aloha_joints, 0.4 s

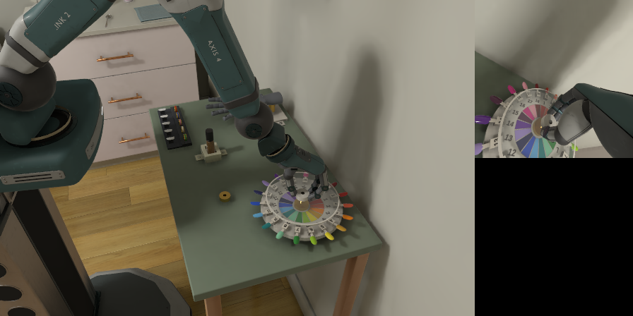R joints 10 42 116 -15 0, 593 -76 875, 0 0 -100, 99 -17 0, 22, tips 15 26 124, 21 64 126, 4 63 126. Torso joints 687. Base. Camera 374 -697 1517, 9 76 -64, 99 -13 -2
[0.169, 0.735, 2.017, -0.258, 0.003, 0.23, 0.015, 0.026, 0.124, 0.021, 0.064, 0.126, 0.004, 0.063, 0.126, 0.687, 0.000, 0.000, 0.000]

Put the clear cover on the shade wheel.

[0.169, 0.775, 2.006, -0.286, 0.003, 0.08, 0.016, 0.040, 0.121, 0.020, 0.054, 0.123, 0.004, 0.058, 0.124, 0.687, 0.000, 0.000, 0.000]
